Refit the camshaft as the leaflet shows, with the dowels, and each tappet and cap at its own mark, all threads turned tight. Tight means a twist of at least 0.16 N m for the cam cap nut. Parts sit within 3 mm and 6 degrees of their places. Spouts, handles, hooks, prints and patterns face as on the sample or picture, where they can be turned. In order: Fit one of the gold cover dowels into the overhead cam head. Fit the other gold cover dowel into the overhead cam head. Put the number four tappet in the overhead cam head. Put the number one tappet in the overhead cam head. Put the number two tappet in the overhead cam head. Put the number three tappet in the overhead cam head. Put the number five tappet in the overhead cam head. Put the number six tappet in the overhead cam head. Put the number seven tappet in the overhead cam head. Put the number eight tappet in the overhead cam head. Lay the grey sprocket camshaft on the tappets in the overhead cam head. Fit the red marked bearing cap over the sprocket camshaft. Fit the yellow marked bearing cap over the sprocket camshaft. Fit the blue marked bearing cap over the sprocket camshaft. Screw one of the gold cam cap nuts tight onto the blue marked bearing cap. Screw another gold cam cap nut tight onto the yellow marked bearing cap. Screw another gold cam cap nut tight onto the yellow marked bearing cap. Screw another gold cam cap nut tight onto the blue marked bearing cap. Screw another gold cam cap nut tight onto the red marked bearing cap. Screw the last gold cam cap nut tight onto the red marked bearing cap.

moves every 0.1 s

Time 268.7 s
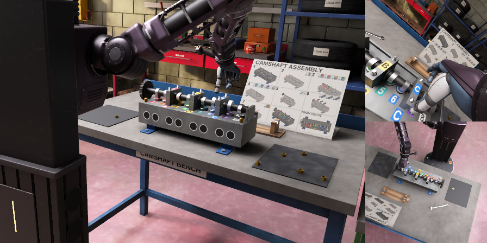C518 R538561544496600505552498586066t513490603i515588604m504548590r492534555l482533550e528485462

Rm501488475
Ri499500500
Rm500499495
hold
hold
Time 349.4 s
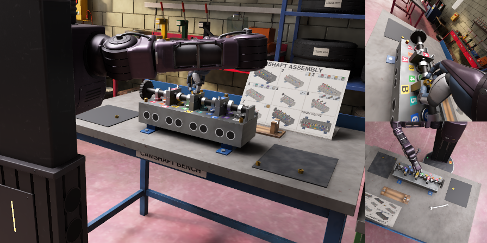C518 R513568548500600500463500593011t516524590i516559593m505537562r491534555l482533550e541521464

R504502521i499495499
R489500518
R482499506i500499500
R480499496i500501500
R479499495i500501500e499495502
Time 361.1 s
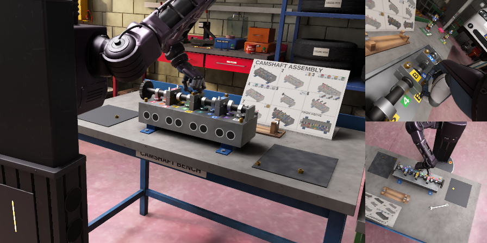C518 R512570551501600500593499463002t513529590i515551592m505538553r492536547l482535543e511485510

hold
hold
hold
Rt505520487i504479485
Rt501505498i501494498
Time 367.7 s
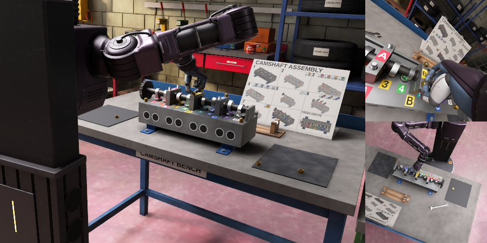C518 R513570550500600501577500564002t513529590i516551592m505538552r491535547l482535543e536506485

hold
R500500500500508500500e497494506
R500501499500515500500e491485514
R500501499499519500500e486478518
R500501499499519501500e485478517
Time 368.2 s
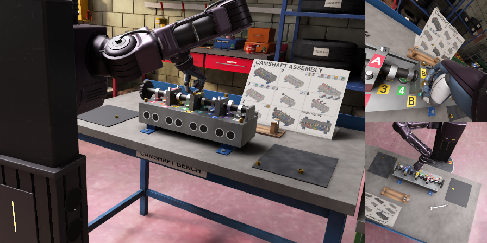C518 R513570551500600500586500551003t511529590i516551592m505538552r491535547l482535543e533501489

R501501498500513500500t510527477r500501499
hold
R501501498500502500500
hold
hold
R500500499500500500500
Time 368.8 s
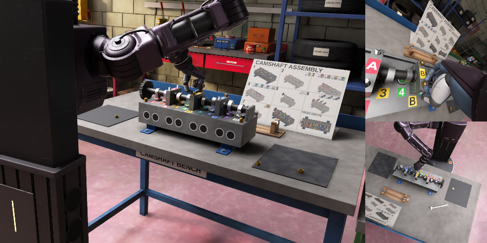C518 R513570551500600500591500542003t510529590i516551592m505538552r492536547l482535542e530498492

hold
hold
hold
R500500499500502500500t508519488i503480487
R501500498t501504498i500496498e497495501
R501501498499502500500t500498500i500502500
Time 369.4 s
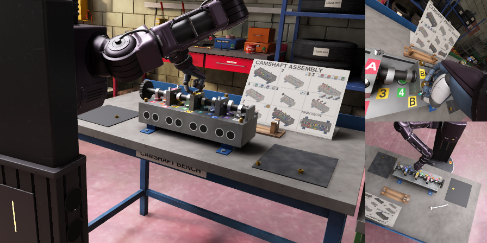C518 R513569551500600501591500542003t510528591i516550592m505538552r492536547l482535542e530497492

R500501498t500496500i500505500
Rt500492500i499509500m500500502r500499501l500499501
R498499500t501487500i498511500m500499505l501498502
R498498500t502492500i498507499r500499504l500499503
R498496500500498500500t503497500i499503499m500500505l500499503
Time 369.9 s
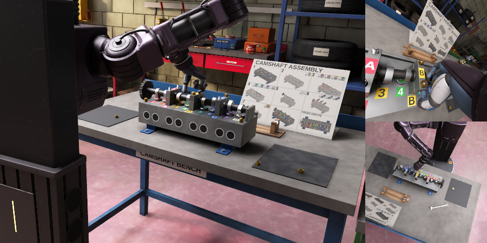C518 R513570550500600500591500541020t511517590i514561592m505537556r492535548l482534544e529496493

R499491500500492500500m500500505r500499506l500499505
R499485499501486500500i500499500
R501478498501488500500m500499503r500499504
R505475494500494500500
R517479485500497500500m500500501l500500501
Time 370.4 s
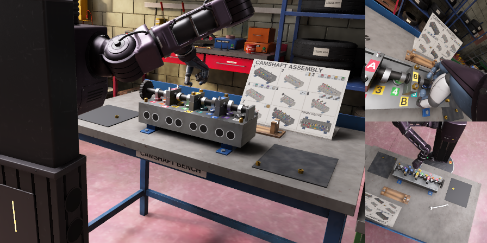C518 R515561549500600500584500554018t514518591i514561592m505536562r492534555l482533549e531495484

R532488474500497500500r500500501e516514449
R545501463500496500500e520532435
R549511459500494500500e519553430
R548518459500494500500e514574431
R549522459499494500500e503580435
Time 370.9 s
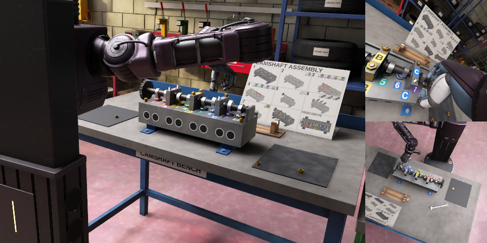C518 R534562533499600501580500561018t514518590i514561592m505537562r492534556l482533550e540514454

R550524458499494499500
R549525459500494499500e483555446
R549524459500494499500e479532453
R552524457499494499500e479514458
R552523457499494499500e481512467
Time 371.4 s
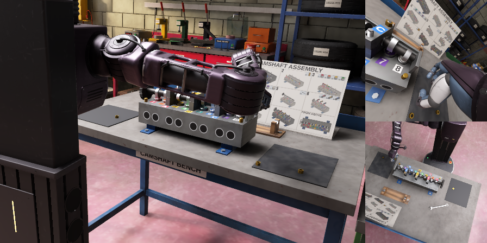C518 R562576510499600500572501569018t514518590i514561592m505537562r492534556l482533550e532538429

R550524459500494499500e485510477
R549525461500494499500e489509485
R548528461500494499500e493507491
R546531463500494499500e498504498
R542533466500494499500e502503504
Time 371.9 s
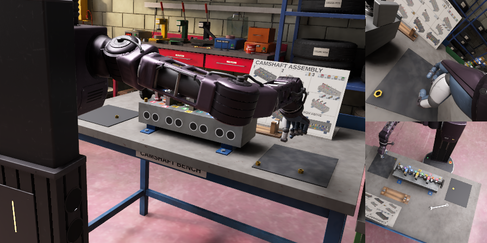C518 R586590490499600501565500576018t514518590i514561592m505537562r492534556l482533550e527542422

R533534474499496499500e504503508
R522533482499497499500
R512528491
R504521496
R500512500
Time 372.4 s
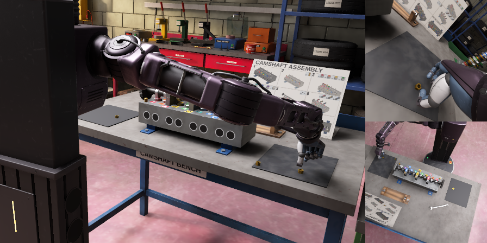C518 R595604483499600500562500579018t514518590i514561592m505537562r492534556l482533550e529543426

hold
hold
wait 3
R498499502
hold
R498499502
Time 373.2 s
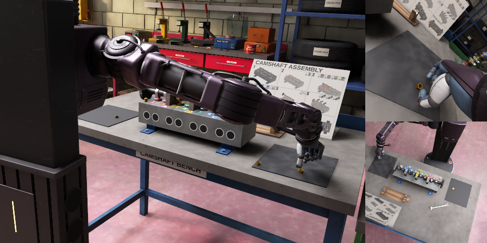C518 R594604483500600500562500579018t514518590i514561592m505537562r492534556l482533550e530543426

hold
hold
hold
R499506500t501505500i500495500
R499512500500499500500
R499514501i501495500
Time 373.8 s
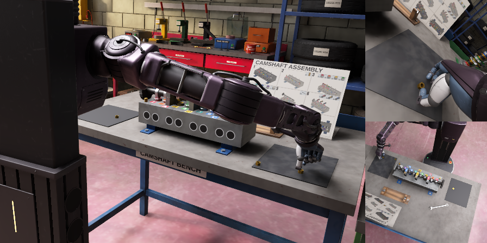C518 R594607483500600500562500579013t514521591i514557592m505537562r492534556l482533550e530543427

R499512501i500495500
R499509501t500501500i501495500
R499505500t499498500i500495500
Rt500496500i501495500
Rt500501499i500499499
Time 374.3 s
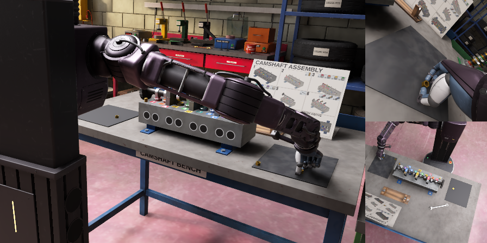C518 R595611484500600500561500579010t514521591i515551592m505537562r492534556l482533550e531543428

Rt501505498i501497498m500500499r500500498l501500499
Rt501509498i501496497m500500497l501500498
Ri501495498r500500497
Rt500506499i500495499m500500497l501500498
Rm500500497r500500498l501500498
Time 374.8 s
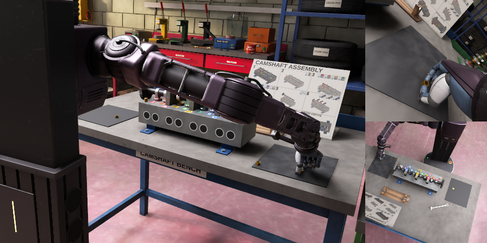C518 R595611483500600500561500579004t515526590i516549591m506537559r492534553l482533548e531543428

R499498501t500506498i501494498r500500498
R499494501i501493497m500500497r500500498l500500498
R499486501500499500500t501507497r500500498l500500498
R498477501500498500500
R497465502500493500500m500500498r500500498l500501498
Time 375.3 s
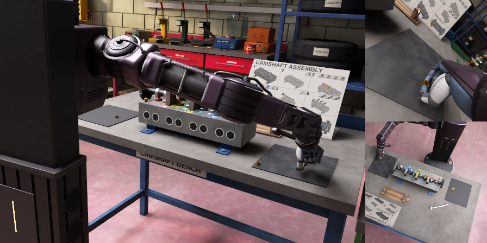C518 R595606484500600500560500580004t515526590i515549592m506537555r492533550l483533545e530542427

R495455503500487500500
R490447509500480500500
R481444517500474500500m500501498r500501499l500501499
R472445526500471500500e506493508
R464452533500470500500e507494511
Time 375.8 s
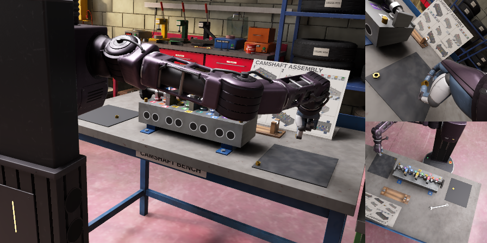C518 R588582489500600500530500595004t515526590i515549592m506538553r492534548l482534543e530540426

R457460539500469500500
R453469542500469501500i501492496r499501499l500501500
R450476545500469501500
R449482546500470501500
R449485547500470500500
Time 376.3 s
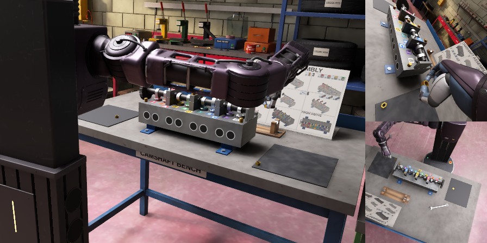C518 R566566509500600500478500598004t515526590i515548592m506538552r491535547l482535543e535534435

R448487547500470501500
R448488546500470501500
R449491545500471501500
R454495541500475500500e507477542
R460501536500481501500e504480537
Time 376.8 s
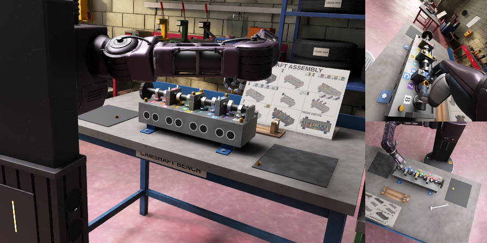C518 R542562531500600499435501576004t515526590i515548592m506538552r491535547l482535543e541522453

R471507526500489500500
R483513514500495500500
R492513505
hold
R499501500501500501500
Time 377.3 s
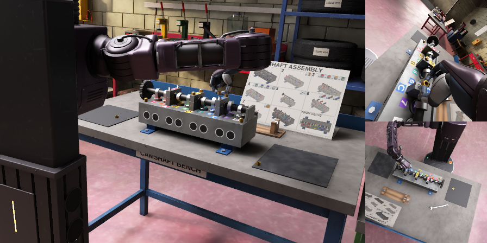C518 R535566538500600499427501569004t515526590i515548592m506538552r491535547l482535543e541520460

hold
Rt500506498r500501499
R499500500
R499502500
R499505500
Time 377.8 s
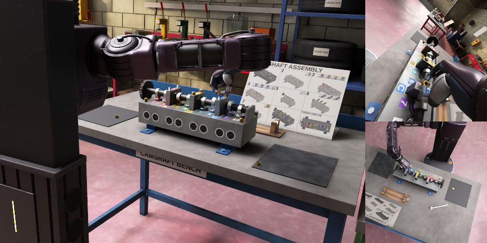C518 R535566538499600500427500568004t515526591i515548592m506538552r491536547l482535543e541520460

R499505500
R498504500
R498504500
R499504500
R499503500
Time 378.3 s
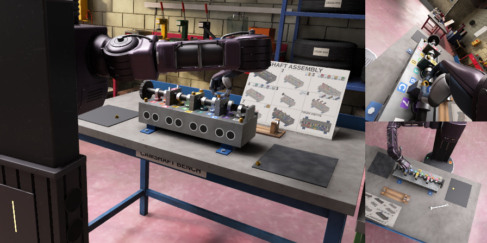C518 R535569538499600500427500568005t514526591i515548592m506538552r491536547l482535543e541521460

R499502500500500499500
hold
hold
R499501500500504500500t500509496i502492495
R500501500500509500500t501512494i503489493m500500501
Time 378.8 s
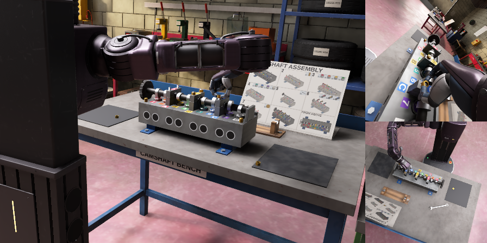C518 R534569538500600500428500570005t514525591i515548591m506538552r491536547l482535543e541521460

R500501500500519500500
R500500500500530500500t501513494i502488493
R501500500500541500500
R501500500500547500500
R500500499500551500500
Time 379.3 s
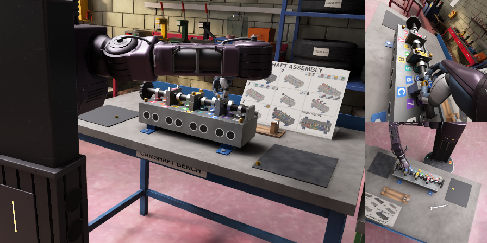C518 R535569538500600500474500596004t514526590i518548591m506538553r491536547l482535543e540524451

R499500499500550500500
R499499499500546500500
R499499499501538500500
R499499500501523499500
R499499500500510499500
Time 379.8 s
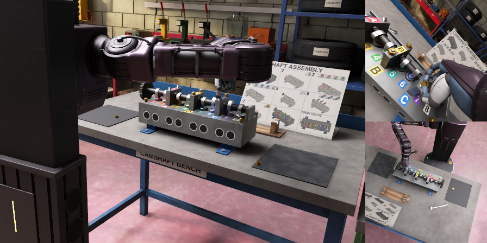C518 R536569538500600501541499591004t513526591i518548592m506538553r491536547l482535543e540525450

Rt503513494m500500499
hold
hold
hold
R498498500t503510496i499490494
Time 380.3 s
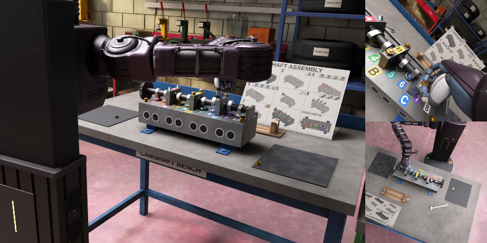C518 R536569538500600500543500590004t514526591i518548592m506538552r491536547l482535543e540524450

R497497500500496500500t501503499i499497498
R497497500500478500500t500499500i500501500
R497497500499459500500t500496500i501503500
R498498500500448500500t499494501i501505500
R499499501500446500500t500496499
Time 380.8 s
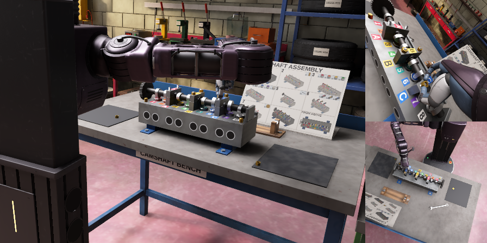C518 R535568538500600499499501600009t514523591i519551592m506538552r491536547l482535543e540525449

R501499498501461500500t500499500i500503500m500500501r500500501
R502500495501481500500t500502499i498503499m500499504l500500502
R507500493t501502500m500499505r500498505l500498504
R513499495i498501500m500500505r500499504l500499503
R509500508i498498500m500500505
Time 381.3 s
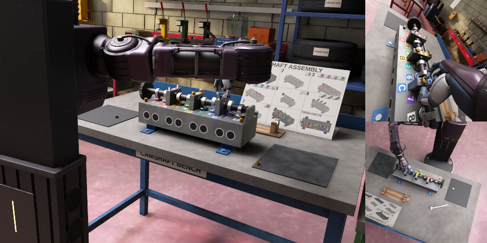C518 R537568536500600501464499593012t514523591i517558592m506537556r491535550l482534545e540525450

R498501521i499496499r500500502l500500501e502487521
R487501518i499498499r500499502l500500501e502489516
R483499504i499500500m500500502r500499503
R481500495i499500500l500500501
R479500494t503501500r500500502l501499502
